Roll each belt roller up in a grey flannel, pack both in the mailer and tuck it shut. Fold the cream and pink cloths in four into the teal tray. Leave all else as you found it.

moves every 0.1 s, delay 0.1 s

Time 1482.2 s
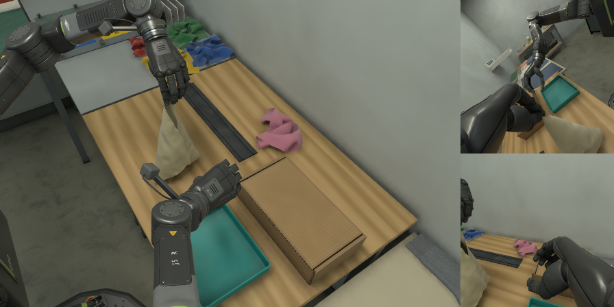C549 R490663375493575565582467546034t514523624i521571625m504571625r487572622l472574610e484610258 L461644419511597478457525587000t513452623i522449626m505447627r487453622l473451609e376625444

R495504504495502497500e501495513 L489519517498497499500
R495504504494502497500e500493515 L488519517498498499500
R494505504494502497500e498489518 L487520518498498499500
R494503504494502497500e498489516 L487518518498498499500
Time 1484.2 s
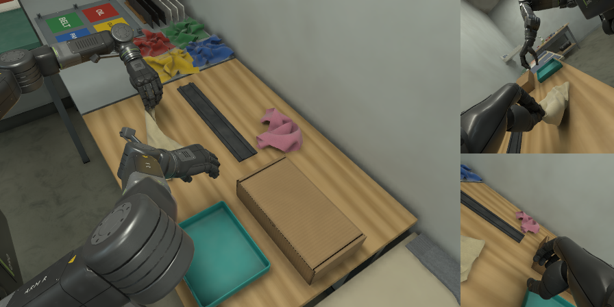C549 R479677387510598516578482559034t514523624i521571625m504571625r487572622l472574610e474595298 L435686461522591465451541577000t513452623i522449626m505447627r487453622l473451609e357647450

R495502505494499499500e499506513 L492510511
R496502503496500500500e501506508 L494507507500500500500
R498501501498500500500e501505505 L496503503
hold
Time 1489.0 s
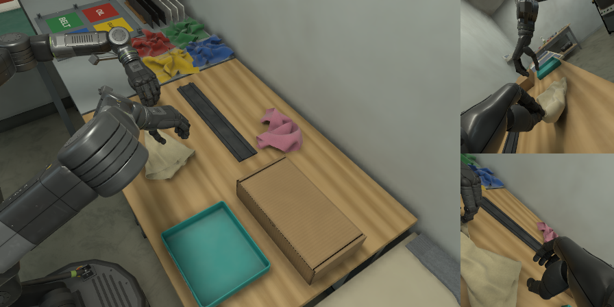C549 R458678421511599509578486561034t514523624i521571625m504571625r487572622l472574610e455597333 L433689465523591465451542576000t513452623i522449626m505447627r487453622l473451609e340651480

hold
R505507505499497501500e508515503
R511516513499495502500e513526506
R517524520498492502500e516536508
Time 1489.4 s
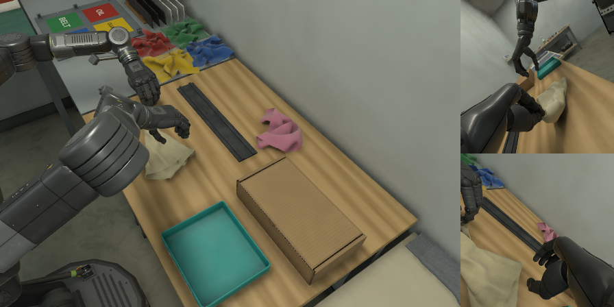C549 R460680423510599508576487564034t514523624i521571625m504571625r487572622l472574610e458603334 L433689465524591465451542576000t513452623i522449626m505447627r487453622l473451609e339651480

R519526522498491502500e514539510
R518528520498492502500e512539509
R513525517499493502500e509537509 Le500499500
R509522511499494501500e506529506
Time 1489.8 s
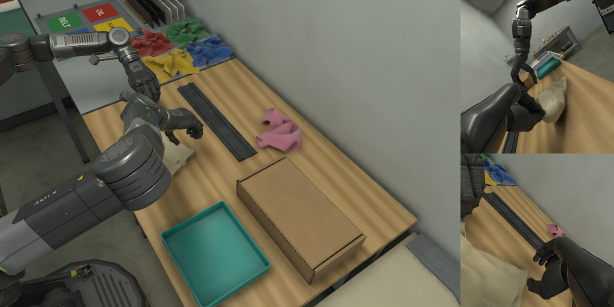C549 R467692432506600505569492572034t514523624i521571625m504571625r487572622l472574610e463618338 L433690465523591465451542576000t513452623i522449626m505447627r487453622l473451609e339651480

R506520506499496501500e502520508
R504518504500497501500
R502516504500497500500
R502513502500498500500
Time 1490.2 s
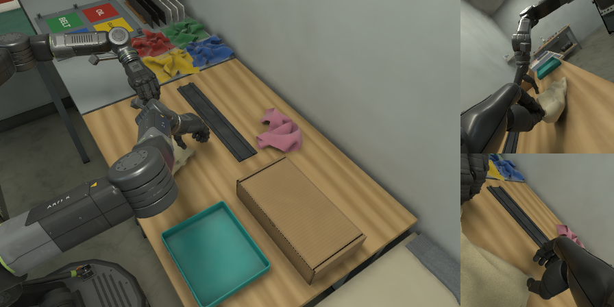C549 R470700435503600504564495576034t514523624i521571625m504571625r487572622l472574610e464625341 L433689465523591465451542576000t513452623i522449626m505447627r487453622l473451609e339651480

R502509501500499500500
R501504500
hold
hold
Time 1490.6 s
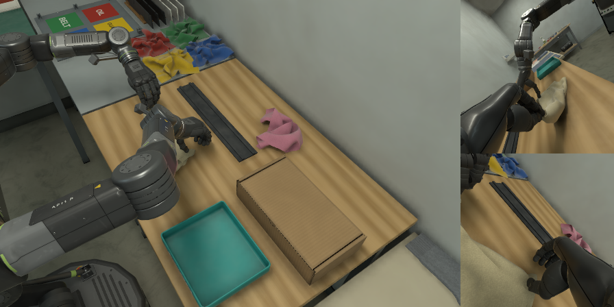C549 R470704436503600504563495577034t514523624i521571625m504571625r487572622l472574610e464627341 L433689465523591465451542576000t513452623i522449626m505447627r487453622l473451609e339651480

hold
hold
hold
R499499499
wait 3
R499501501500499500500
R499503503
R499505503
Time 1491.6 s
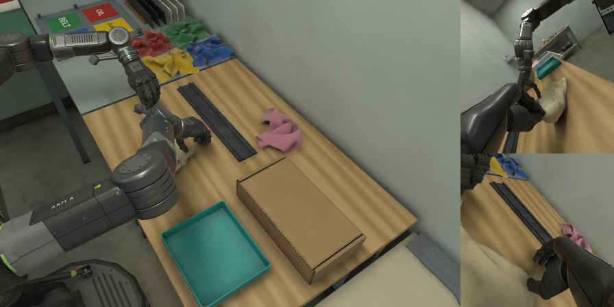C549 R470705437503600504562495578034t514523624i521571625m504571625r487572622l472574610e463628342 L433689465523591465451542576000t513452623i522449626m505447627r487453622l473451609e339651480

R500505502
R500504501
R500502500
hold
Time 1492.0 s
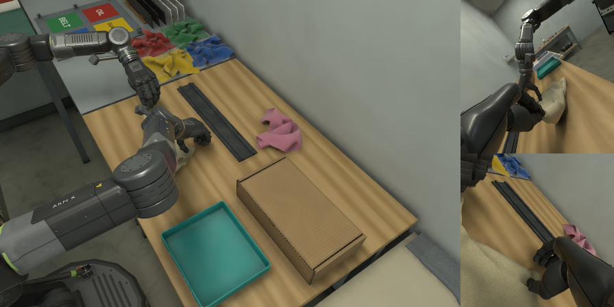C549 R470707438503600504562495578034t514523624i521571625m504571625r487572622l472574610e463630344 L433689465523591465451542576000t513452623i522449626m505447627r487453622l473451609e339651480

hold
hold
Rt501500500
R500500498t501499501
hold
hold
R499501499
hold
Rt501499500
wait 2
Rt501502500r500496500l500496500
R499501498t501507499i500498500m500499500r500495500l500495500
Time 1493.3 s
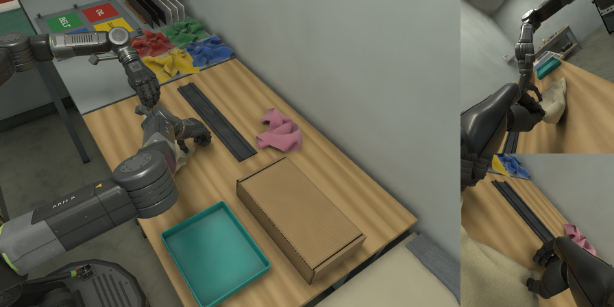C549 R470707438503600504562495578034t515523624i521571625m504571625r487571622l472573610e463630344 L433689465523591465451542576000t513452623i522449626m505447627r487453622l473451609e339651480

R499501497501500500500t500503500i500496500m500496500r500497500l500497500
R499500497t501506499i500497500m500498500r500497500l501497500
R499500497t500500501i500499500m500498500
R499500497t500501500i500499500r500497500l500497500
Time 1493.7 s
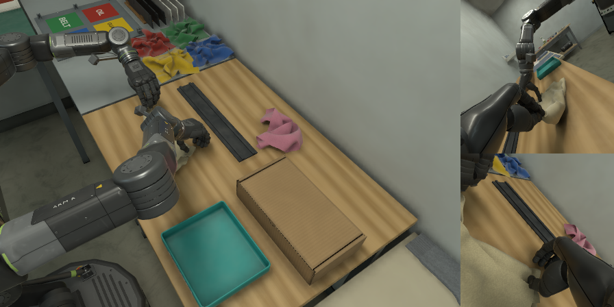C549 R469707437503600504562495578025t515528624i521568625m504569625r487567622l473568610e463630343 L433689465523591465451542576000t513452623i522449626m505447627r487453622l473451609e339651480

R499500497t501508498i500495499m500497499r500497500l500497500
R498500497t499500500i500499500m500498500r500498500l500499500
Rt500502500i500496500m500496500r500497500l500498500
R499499497t499499502m500496501r500498500
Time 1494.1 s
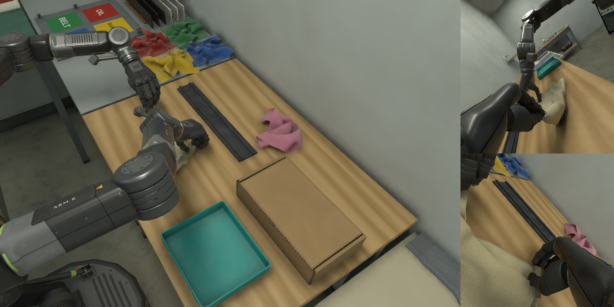C549 R469707437503600504562494578019t515532623i521566625m504566625r487564622l473566610e463630343 L433689465523591465451542576000t513452623i522449626m505447627r487453622l473451609e339651480

R499499497501500499500t500500501i500497500m500496500r500497500l500497500
R499500497t500501501i500496500m500495500
R498501497t500502501m500495500r500497500l500496500
Rt500502500i500496500
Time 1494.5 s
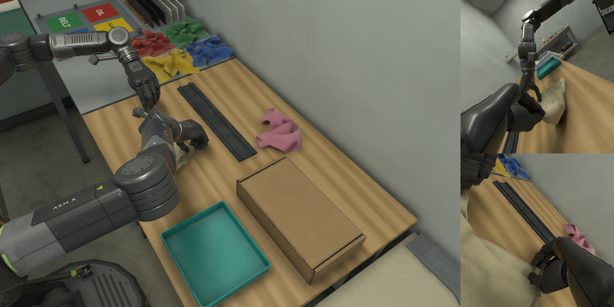C549 R468707436504600505562493578011t516535624i521561625m504560625r487560622l472563610e464630342 L433689465523591465451542576000t513452623i522449626m505447627r487453622l473451609e339651480

R498500497t499503500i500496500m500496500r500496500l500496500
Rt500501500i500497500m500499500
R499501498t501512496i500495498m500496498r500495500l500496500
R499500497501500500500t503524490i499488495m500493497r500496500l500496500
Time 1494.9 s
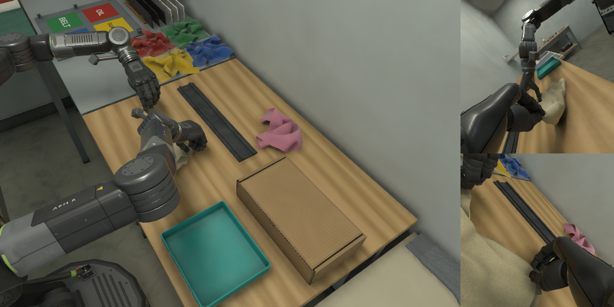C549 R468707436504600505562493578004t515538624i521558625m504557625r487556622l472558610e464630342 L433689465523591465451542576000t513452623i522449626m505447627r487453622l473451609e339651480

Rt504530485i499485493m501491496
R499500498t503526487
hold
Rr500499500
Ri500485494l500499500
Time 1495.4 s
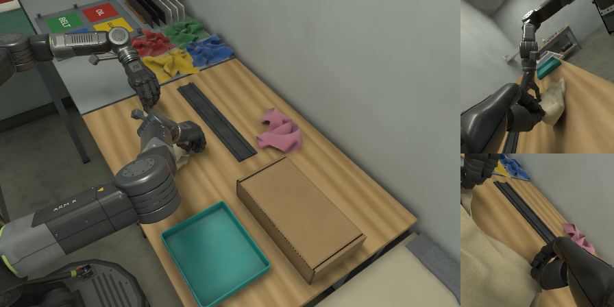C549 R468707435504600506562493578000t516543622i521558625m505556625r487553622l472555610e464630341 L433689465523591465451542576000t513452623i522449626m505447627r487453622l473451609e339651480

Ri500484494
Rm500492497
Rt503525487
Rt503526487r500499500
Rm500491496l500499500
hold
R499497498i498484493 L500498498
R499493498t503526486 L500497498
R499489497 L500495497
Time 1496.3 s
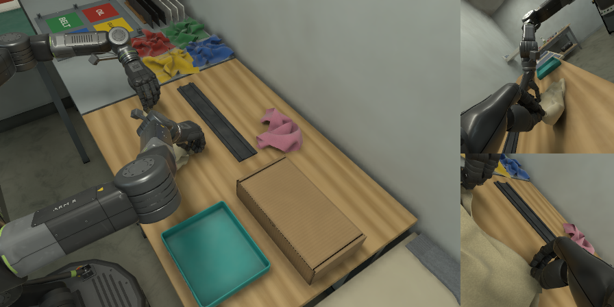C549 R467706435504600506562493578000t516544623i522557625m504556625r487552622l472553610e464629341 L433689465523591465451542576000t513452623i522449626m505447627r487453622l473451609e339651480

R499485497499500500500 L500494496
R498482496 L501493496501499501500
R498480494 L501491496501497501500
R499479493499500501500e499485495 L501490495502496501500
